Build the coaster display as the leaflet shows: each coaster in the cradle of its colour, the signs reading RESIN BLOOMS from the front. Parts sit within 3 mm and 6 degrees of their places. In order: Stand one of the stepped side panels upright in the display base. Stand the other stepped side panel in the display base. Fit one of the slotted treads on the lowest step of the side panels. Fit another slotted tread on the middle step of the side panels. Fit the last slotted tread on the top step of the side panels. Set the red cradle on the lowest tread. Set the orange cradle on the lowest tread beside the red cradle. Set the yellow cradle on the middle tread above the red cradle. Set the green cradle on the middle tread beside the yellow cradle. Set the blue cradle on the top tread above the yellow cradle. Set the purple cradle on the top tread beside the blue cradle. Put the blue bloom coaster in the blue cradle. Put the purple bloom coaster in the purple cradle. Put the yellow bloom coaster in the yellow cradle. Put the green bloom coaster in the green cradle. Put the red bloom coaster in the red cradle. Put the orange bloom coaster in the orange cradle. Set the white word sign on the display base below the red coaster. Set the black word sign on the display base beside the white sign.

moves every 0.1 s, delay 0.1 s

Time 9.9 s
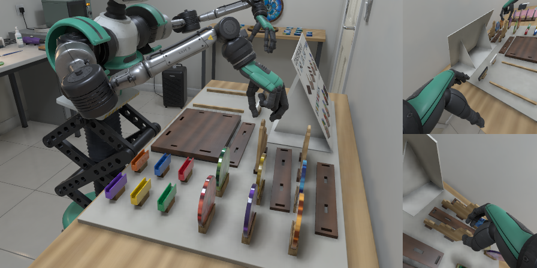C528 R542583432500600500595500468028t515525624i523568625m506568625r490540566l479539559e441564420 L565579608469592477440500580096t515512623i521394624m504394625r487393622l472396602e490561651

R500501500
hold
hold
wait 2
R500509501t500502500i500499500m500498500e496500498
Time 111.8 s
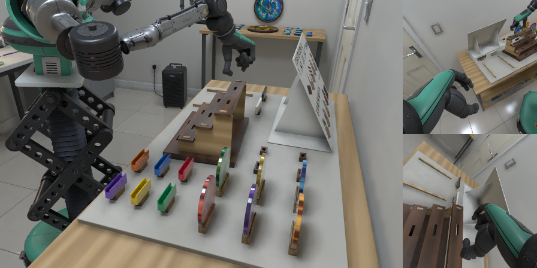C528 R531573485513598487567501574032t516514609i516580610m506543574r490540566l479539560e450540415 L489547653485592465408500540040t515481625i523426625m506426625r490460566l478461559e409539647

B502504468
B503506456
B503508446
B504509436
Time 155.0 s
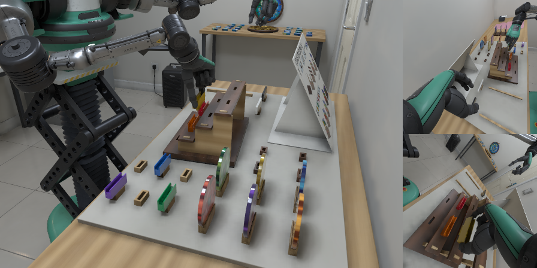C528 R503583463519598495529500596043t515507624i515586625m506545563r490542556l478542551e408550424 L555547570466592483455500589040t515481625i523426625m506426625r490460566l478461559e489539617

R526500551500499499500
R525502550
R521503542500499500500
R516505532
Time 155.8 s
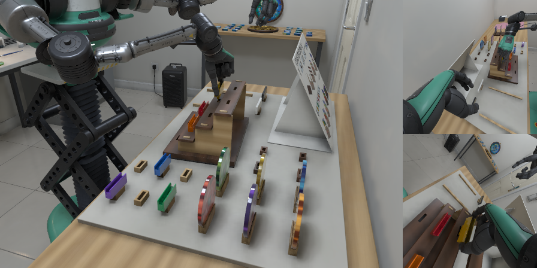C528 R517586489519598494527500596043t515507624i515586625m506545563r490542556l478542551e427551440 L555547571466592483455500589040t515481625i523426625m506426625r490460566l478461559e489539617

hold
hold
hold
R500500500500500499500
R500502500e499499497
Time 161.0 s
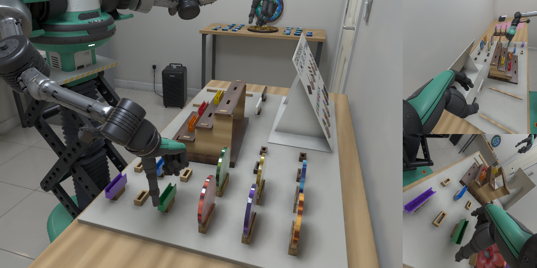C528 R483608394520598494532500595070t515488623i515601625m506544574r490540566l479539560e405550422 L555547570466592483455500589040t515481625i523426625m506426625r490460566l478461559e489539617

hold
hold
hold
R499503500
R499508500
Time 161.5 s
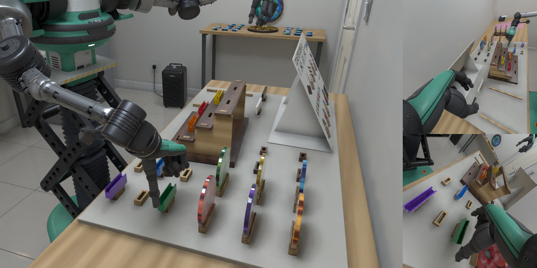C528 R483609394519598493532500595070t515488623i515601625m506544574r490540566l479539560e405550422 L555547570466592483455500589040t515481625i523426625m506426625r490460566l478461559e489539617

R499512501
R500513501
R500511500
R500508500
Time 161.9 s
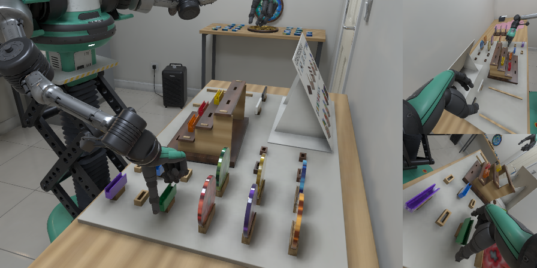C528 R483614394519598494532500595070t515488623i515601625m506544574r490540566l479539560e406551423 L555547570466592483455500589040t515481625i523426625m506426625r490460566l478461559e489539617

hold
R500501500
hold
hold
Rt500503501i500498500
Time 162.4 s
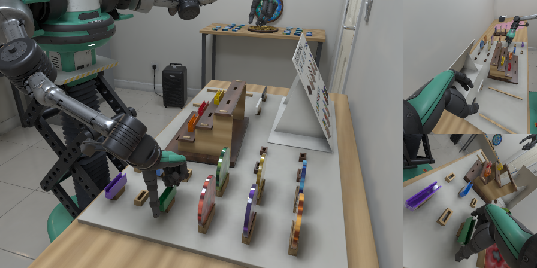C528 R483616394519598493532500595070t515488623i515601625m506544574r490540566l479539560e407551424 L555547570466592483455500589040t515481625i523426625m506426625r490460566l478461559e489539617

Rt500508501i500493500
Rt500511501i500490500
Rt500511500
Rt500512500i500492499
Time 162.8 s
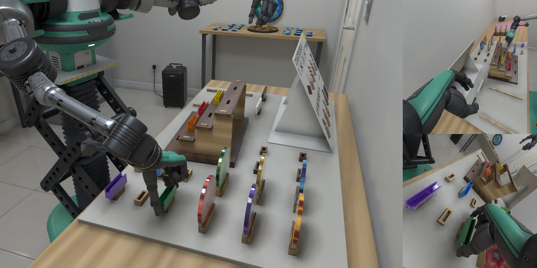C528 R483616394519598493532500595055t515497624i515591626m506544574r490540566l479539560e407551424 L555547570466592483455500589040t515481625i523426625m506426625r490460566l478461559e489539617

Rt500513500i500489500
Rt500505500i500499500
Rt500507500i501494500r500500499l500500499
Rt500515500i501486500m500500497r500500497l501500497
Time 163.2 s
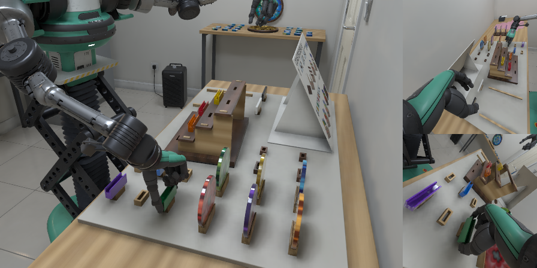C528 R483616394519598493532500595045t515505624i515587625m506544574r490540566l479539560e407551424 L555547570466592483455500589040t515481625i523426625m506426625r490460566l478461559e489539617

Rt501521499i502478498
R500499500t501521499m500500497r500500497
R500497500t501522498i501478498m500500497r500500497l501500497
R500493500i501479498m500500497
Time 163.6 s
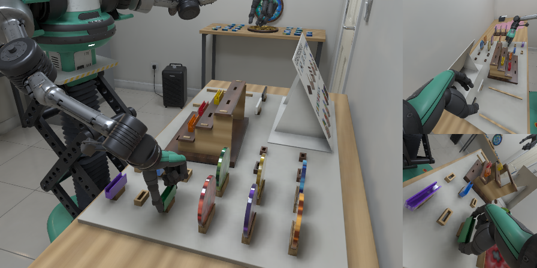C528 R483615394519598493532500595043t515506624i516586625m506544571r490540563l479539557e407551424 L555547570466592483455500589040t515481625i523426625m506426625r490460566l478461559e489539617

R500490500m500500497r500500497
R500487502m500500497r500500497l500500498
R502481509e487496492
R506475518m500500497r500501497l500501498
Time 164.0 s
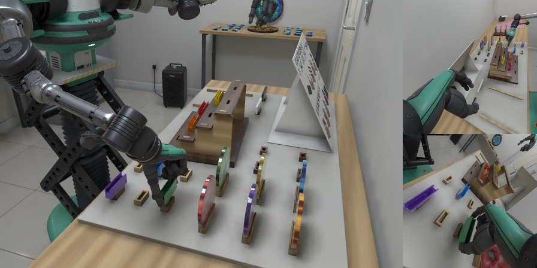C528 R483611394519598493532500595043t515507624i515586625m506544567r490540559l479539554e406551423 L555547570466592483455500589040t515481625i523426625m506426625r490460566l478461559e489539617

R510470529
R513468537501499500500
R514468542m500501498r499501499l500501499
R515469543500499500500
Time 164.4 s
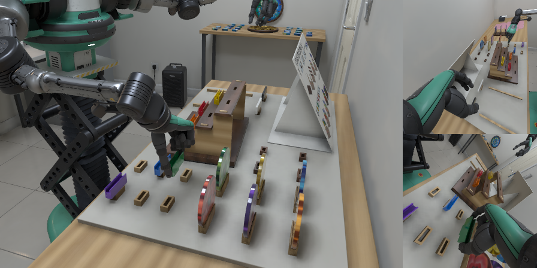C528 R487600404520598493532500595043t515507624i515586625m506544564r491541557l479540552e400550420 L554547570466592483455500589040t515481625i523426625m506426625r490460566l478461559e489539617

R516472544500498499500
R517474546r500501499l500501499e507495501
R517478548501499500500
R517482549501499500500
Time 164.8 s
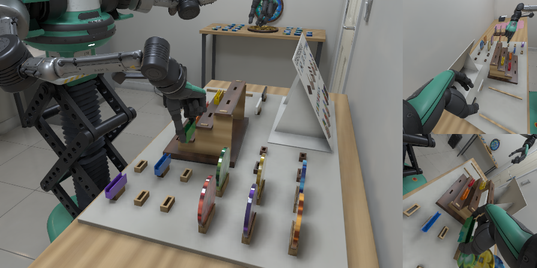C528 R495588425520598493530500595044t515507624i515586625m506545563r490542556l478541551e401549420 L555547570466592483455500589040t515481625i523426625m506426625r490460566l478461559e489539617

R517488550501498500500
R518493550
R518497551500499500500
R517500549500499499500e519501512
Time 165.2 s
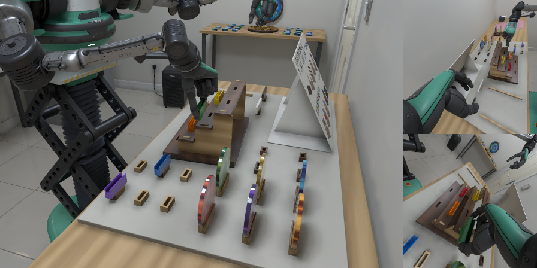C528 R503583445520598494528500596044t515507624i515586625m506545563r490542556l478542551e408549423 L555547570466592483455500589040t515481625i523426625m506426625r490460566l478461559e489539617

R514504542
R511506531
R506507518
R502507506500499500500
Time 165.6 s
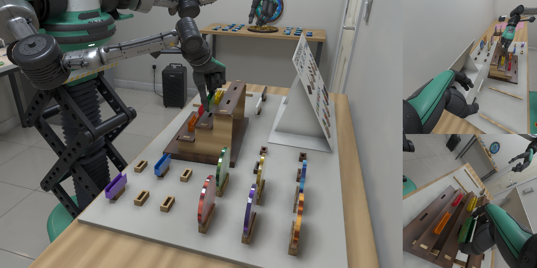C528 R509585461520598494527500596043t515507624i515586625m506545563r490542556l478542551e414550428 L555547571466592483455500589040t515481625i523426625m506426625r490460566l478461559e489539617

R500505500
R499503499
hold
hold
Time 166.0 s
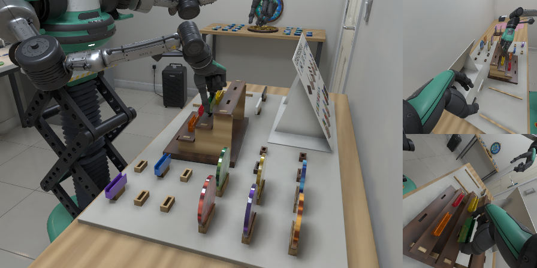C528 R509587462520598495526500596043t515507624i515586625m506545563r490542556l478542551e415551429 L555547570466592483455500589040t515481625i523426625m506426625r490460566l478461559e489539617

hold
R500501499
R501502499500501500500
R501503499
R500503499
R499503500
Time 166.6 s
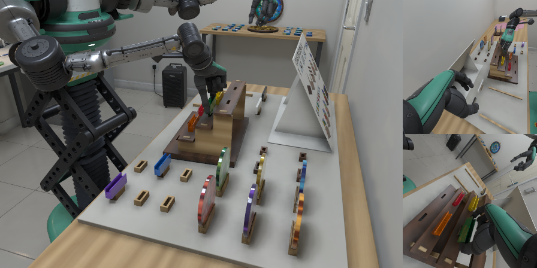C528 R509588461520598494527500596043t515507624i515586625m506545563r490542556l478542551e415551429 L555547570466592483455500589040t515481625i523426625m506426625r490460566l478461559e489539617

R500502500
R500502500
R500503500
R499503500
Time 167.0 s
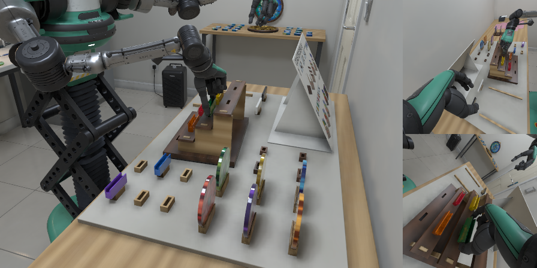C528 R509589461520598494527500596043t515507624i515586625m506545563r490542556l478542551e415551429 L555547570466592483455500589040t515481625i523426625m506426625r490460566l478461559e489539617

R500504500
R500504500
R500505500
R499504500
